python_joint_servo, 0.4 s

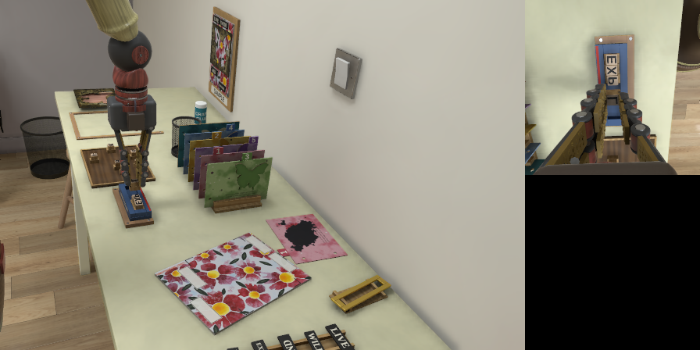R joints -18 9 42 103 0 24 108, 463 144 80, 1 0 -100, -100 -2 -1, 15. Torso joints 260. Camera 297 -795 596, 41 79 -46, 91 -40 11
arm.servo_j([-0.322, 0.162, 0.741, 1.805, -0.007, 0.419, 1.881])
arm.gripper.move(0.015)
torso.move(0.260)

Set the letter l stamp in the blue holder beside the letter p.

arm.servo_j([-0.316, 0.188, 0.732, 1.784, 0.016, 0.453, 1.857])
arm.gripper.move(0.010)
